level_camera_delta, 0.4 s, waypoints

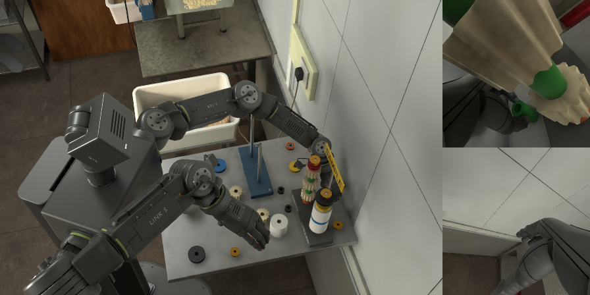R 7 951 471, 0 100 0, 94 0 -35, 81, tips 13 -10 103, 18 89 104, 3 90 105, -11 90 102, -24 88 86. L 298 1440 821, 5 100 -4, -46 6 88, 9, tips 13 -24 104, 13 -55 105, 5 -37 61, -8 -34 54, -18 -33 49. Base. Camera 1476, -3 81 59, 100 4 0

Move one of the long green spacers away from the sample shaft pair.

R500500500500500500500 L489454531500503500491t501486495i502513495m500500496r500500496l500500497 B500500500
